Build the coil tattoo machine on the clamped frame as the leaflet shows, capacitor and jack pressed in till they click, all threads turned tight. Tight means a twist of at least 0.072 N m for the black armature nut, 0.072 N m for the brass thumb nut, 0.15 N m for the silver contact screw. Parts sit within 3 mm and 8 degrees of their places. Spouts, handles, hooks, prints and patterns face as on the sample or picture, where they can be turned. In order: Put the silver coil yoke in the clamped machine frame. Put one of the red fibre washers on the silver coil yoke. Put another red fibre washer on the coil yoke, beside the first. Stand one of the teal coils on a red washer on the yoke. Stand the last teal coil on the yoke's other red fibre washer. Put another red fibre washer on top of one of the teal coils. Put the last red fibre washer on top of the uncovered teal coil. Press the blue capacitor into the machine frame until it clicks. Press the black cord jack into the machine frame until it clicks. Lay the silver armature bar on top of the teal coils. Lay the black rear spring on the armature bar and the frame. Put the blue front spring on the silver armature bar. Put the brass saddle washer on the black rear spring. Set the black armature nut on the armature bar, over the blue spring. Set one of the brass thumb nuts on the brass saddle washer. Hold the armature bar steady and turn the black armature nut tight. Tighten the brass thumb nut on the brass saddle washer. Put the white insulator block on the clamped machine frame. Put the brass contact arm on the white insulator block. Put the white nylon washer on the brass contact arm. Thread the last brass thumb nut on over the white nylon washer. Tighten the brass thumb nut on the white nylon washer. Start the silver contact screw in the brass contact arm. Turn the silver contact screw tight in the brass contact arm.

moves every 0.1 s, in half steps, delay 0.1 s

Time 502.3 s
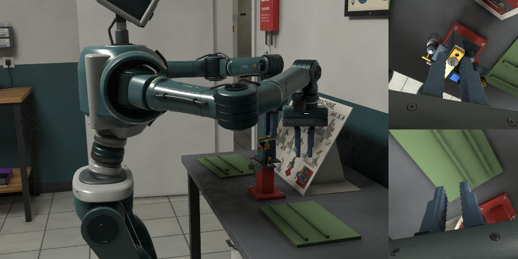C512 R570586557501600500401501514018e521543501 L557588621500600500550500413019e517540684

L493458509500482500500
L483478522500454502500
L475504533500432502500
L471520536500424500500
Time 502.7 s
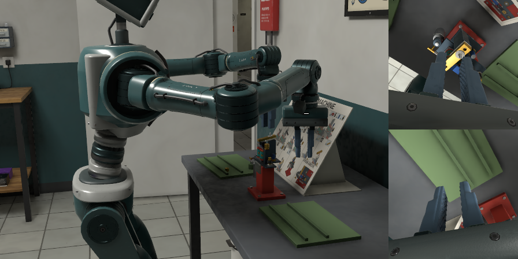C512 R570586557501600500401501514018e521543501 L555582624500600500568500426019e516537687

L471526536500422500500
L471528536500422502500
L471528536500424502500
L471528536502424500500
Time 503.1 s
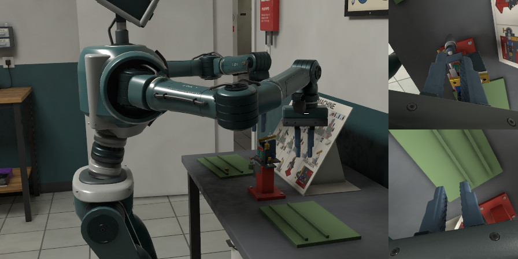C512 R570586557501600500401501514018e521543501 L548588632500600499597500474019e512541696

L471526536502422500500
L469528536500420502500
L471528538500422502500
L471528538500422500500
